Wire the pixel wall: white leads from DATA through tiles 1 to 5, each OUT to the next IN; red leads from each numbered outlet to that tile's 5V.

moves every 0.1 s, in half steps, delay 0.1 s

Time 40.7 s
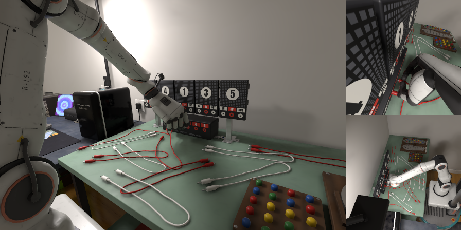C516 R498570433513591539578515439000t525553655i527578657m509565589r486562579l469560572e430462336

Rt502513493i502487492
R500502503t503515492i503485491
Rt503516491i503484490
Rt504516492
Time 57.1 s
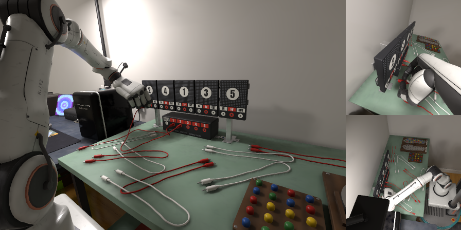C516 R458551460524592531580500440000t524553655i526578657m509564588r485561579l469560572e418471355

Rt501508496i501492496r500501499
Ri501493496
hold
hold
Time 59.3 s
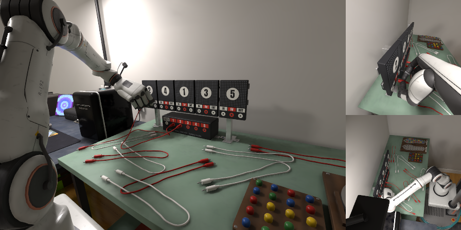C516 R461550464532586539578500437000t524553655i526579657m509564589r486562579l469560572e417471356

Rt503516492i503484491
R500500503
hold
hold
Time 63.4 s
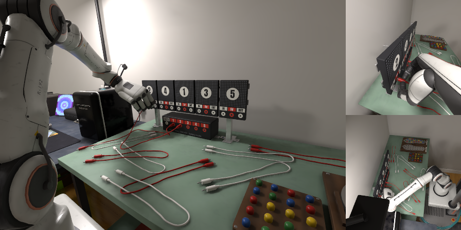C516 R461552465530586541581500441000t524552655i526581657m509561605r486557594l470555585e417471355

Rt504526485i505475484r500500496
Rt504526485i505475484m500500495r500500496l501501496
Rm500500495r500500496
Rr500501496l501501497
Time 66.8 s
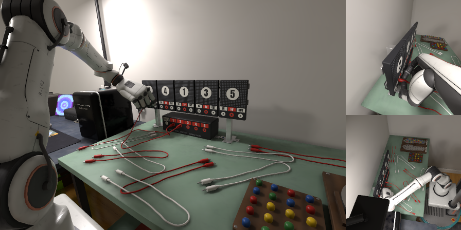C516 R462551467530586541580500441000t521554654i526582656m509564589r486560580l469559573e418472357

Rt501496500i500503500
Ri499503500
Rt500498500m500499502r500499501l500499501
Rt501499500m500499507r500499502l501497504
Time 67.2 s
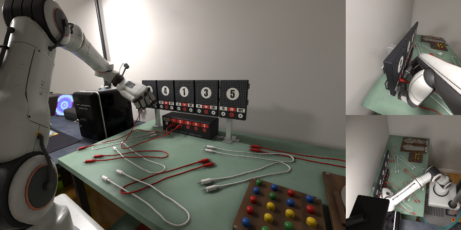C516 R462552467530586541581500441004t522549653i526585656m509564589r486560580l469559573e418472357

Rt502499501m500497511r500498509l501496505
Ri500500501m500498511r500500507l501498507
Rt501499501m500499508r500499504
Rm500500503r500500503l501499504
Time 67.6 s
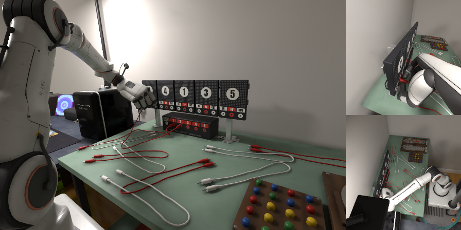C516 R462552467530586541581500441005t524548654i525586656m509561600r486558587l470555578e418472357

R497498498m499501503r500500503l500500503
R493494495r500500503
R488488489r500500503l500500502
R484480481l501500502
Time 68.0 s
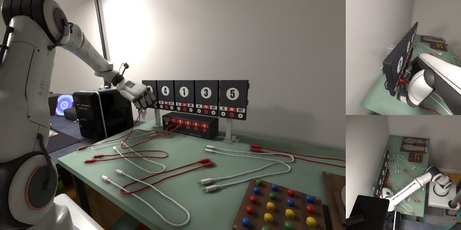C516 R462551467530586541581500441005t524547655i525586657m509561604r486558590l469555583e418471356

R478472472500498500500m500500501r500499502
R472468463498494499500
R472472460496486495500
R481482464497472490500
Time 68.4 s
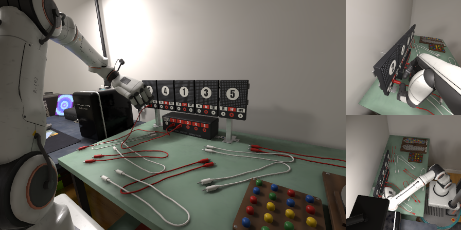C516 R458545461529586541582500443006t524547655i525586657m509561605r486557593l470555585e417467349

R489492470497460488500
R494498474495452487500
R496502478493446485500
R497506476496444485500
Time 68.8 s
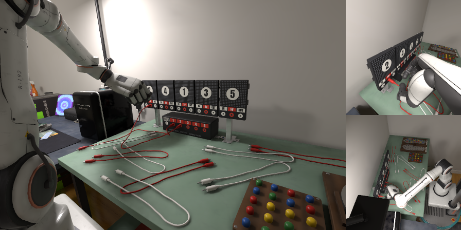C516 R455542455525585546593493463006t524547655i525586657m509561605r486557593l470555585e418461333

R497508470498444486500
R493510468497446488500
R492512467497446490500
R491514464499444492500
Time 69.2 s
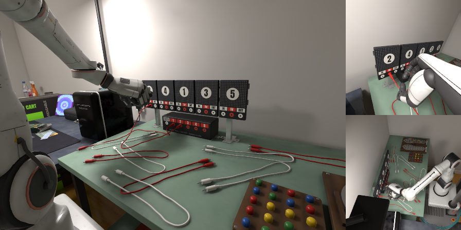C516 R454544450513585551598482505005t524547655i525586657m509561605r486557593l470555585e421457314

R490516459500444490500
R489518457497446490500
R484522457496448492500
R484522454497448493500
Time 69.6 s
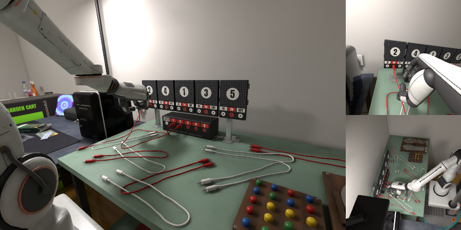C516 R451548441496586551584475549005t524547655i525586657m509561605r486557593l470555585e420458295

R481524452495448494500
R479528450492450494500
R479530450492450497500
R477532449488450499500
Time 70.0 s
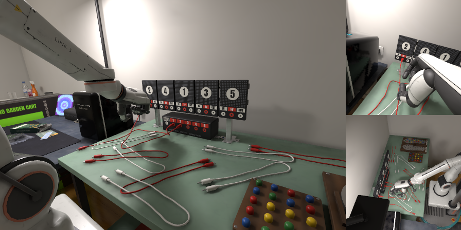C516 R447554430482588543557474578005t524547655i525586657m509561605r486557593l470555585e414460286

R477532449486450502500
R476536448485448504500
R474536450484446508500
R476536451483444510500
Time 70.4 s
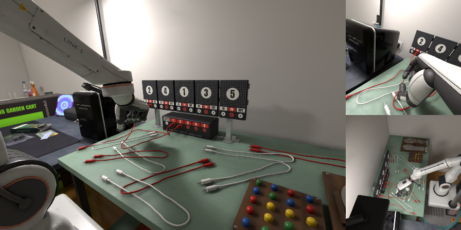C516 R441561417468591525523482596005t524547655i525586657m509561605r486557593l470555585e411459291

R478536455482446512500
R477536457482446514500
R477534459483448517500
R480534463483450517500
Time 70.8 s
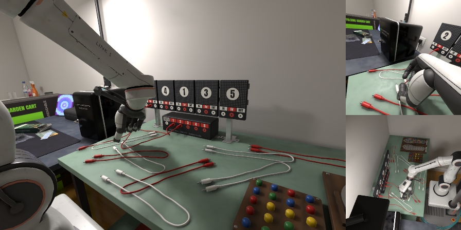C516 R434568405456590499484494599005t524547655i525586657m509561605r486557593l470555585e419457305

R484530471485458514500
R487522481490470510500
R493512490495482507500
hold
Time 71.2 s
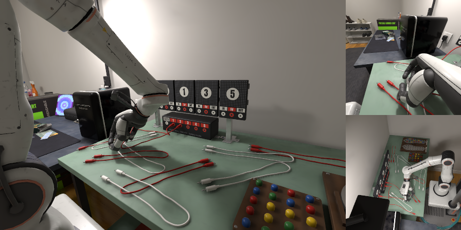C516 R430574397451584475455500589005t524547655i525586657m509561605r486557593l470555585e430458320

hold
hold
hold
R487504493500504500500
R477506484500508500500
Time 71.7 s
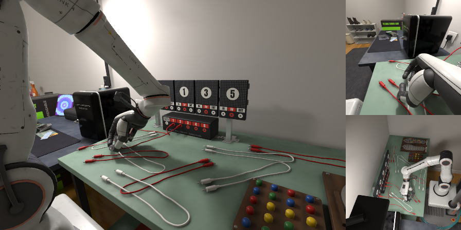C516 R430574396451583473452500588005t524547655i525586657m509561605r486557593l470555585e431459322

R467506477500514500500
R461508475500516500500
R465514477500512500500
R473518486500506500500
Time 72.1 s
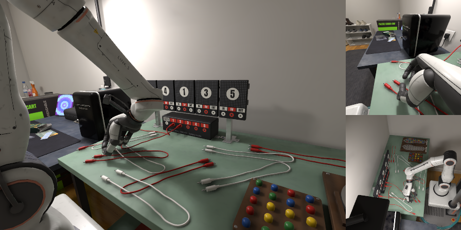C516 R425575393449583477459500591005t524547655i525586657m509561605r486557593l470555585e426457315

R483520493
R491522496
R493522495r500500501
R493524495
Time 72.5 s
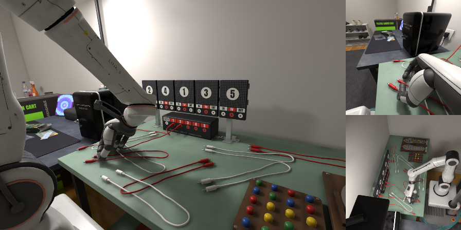C516 R421578391448583480463499593005t524547655i525586657m509561605r486557593l470555585e424457313

hold
R492520494491500506500r500501502
R492520494
hold
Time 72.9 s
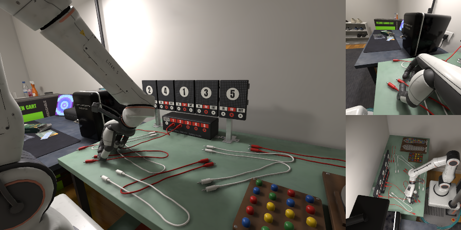C516 R421579391450585483463497593005t524547655i525586657m509561605r486556593l470555585e424457312

Rr500502502
Rr501502502
R492518494t500498500i499502500
R489512495
